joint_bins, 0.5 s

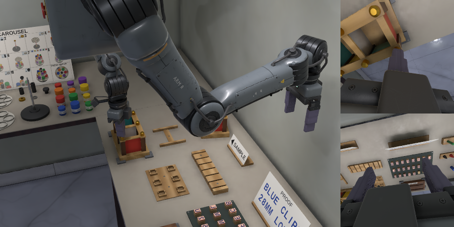R joints 24 -8 -10 79 -14 -105 27, 546 -97 367, 0 0 -100, 0 -100 0, 94. L joints -23 59 -49 100 -16 -38 44, 91 348 118, 0 0 -100, -58 -82 0, 0. Torso joints 752. Base. Camera -82 -958 1035, 23 81 -54, 96 -29 -3

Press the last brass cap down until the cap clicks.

128 128 128 128 128 128 128 255 111 171 141 189 116 112 165 109 128 128 128 128
